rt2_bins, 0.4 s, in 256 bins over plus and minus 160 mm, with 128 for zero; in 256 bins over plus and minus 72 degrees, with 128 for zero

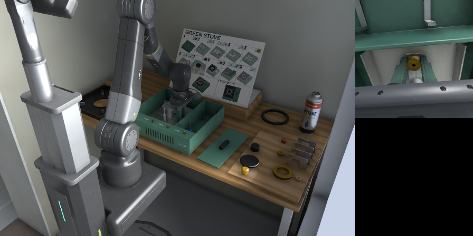R 451 -19 37, 0 0 -100, -100 2 0, 23. Base. Camera -581 -654 829, 71 45 -55, 53 -85 -1

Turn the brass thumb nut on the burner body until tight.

0 128 128 128 128 128 57 166 128 128 128
